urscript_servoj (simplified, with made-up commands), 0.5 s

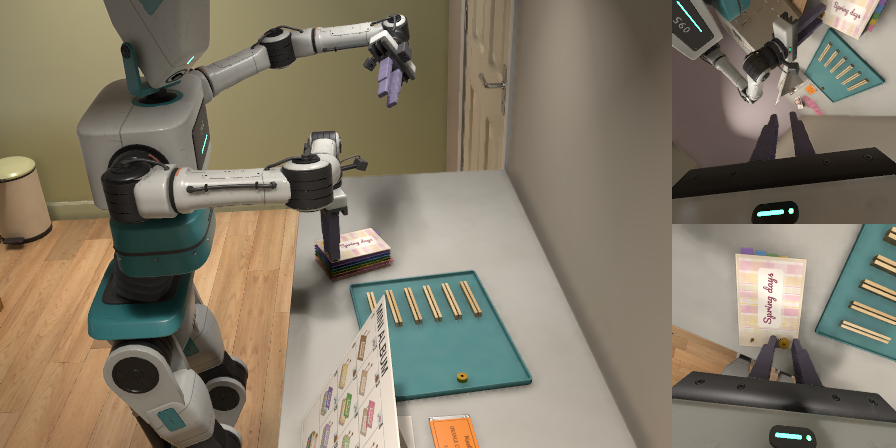R joints 91 8 -101 95 -90 80 -109, 395 26 889, 0 0 -100, 27 -96 0, 29. L joints 102 40 -97 51 -12 93 154, 544 150 1203, -19 -93 -32, 58 16 -80, 22. Torso joints 376. Base. Camera 387 -1418 1761, 1 87 -49, 100 -5 -6
right: servoj([1.5921, 0.1430, -1.7592, 1.6640, -1.5676, 1.3886, -1.8943])
right: rq_move(196)
left: servoj([1.7853, 0.6943, -1.6990, 0.8837, -0.2058, 1.6195, 2.6807])
left: rq_move(210)
set_torso([0.376])
set_base([0.000, 0.000, 0.0000])

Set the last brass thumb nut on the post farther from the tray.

right: servoj([1.6397, 0.2694, -1.7263, 1.6751, -1.5210, 1.4308, -1.8925])
set_base([0.000, 0.000, 0.0004])
